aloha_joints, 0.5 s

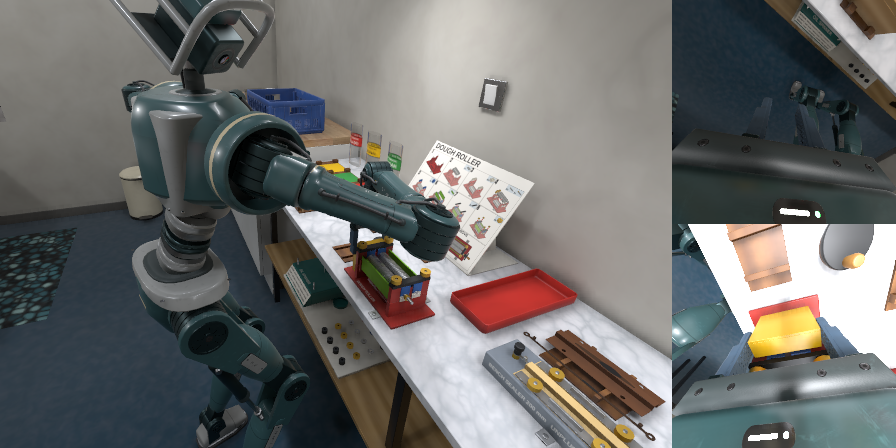R joints 65 52 -79 119 -106 90 -9, 376 -197 79, -2 0 -100, 96 -27 -2, 85. L joints 92 96 -90 139 -89 91 -130, 272 350 175, 1 0 -100, 13 -99 0, 34. Torso joints 401. Base. Camera -243 -773 597, 57 67 -48, 77 -63 4
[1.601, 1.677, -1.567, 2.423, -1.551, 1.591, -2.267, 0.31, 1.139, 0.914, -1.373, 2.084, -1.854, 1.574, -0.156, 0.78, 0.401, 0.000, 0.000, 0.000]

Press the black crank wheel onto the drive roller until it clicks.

[1.600, 1.678, -1.569, 2.424, -1.553, 1.589, -2.267, 0.31, 1.142, 0.917, -1.366, 2.082, -1.841, 1.574, -0.162, 0.89, 0.401, 0.000, 0.000, 0.000]
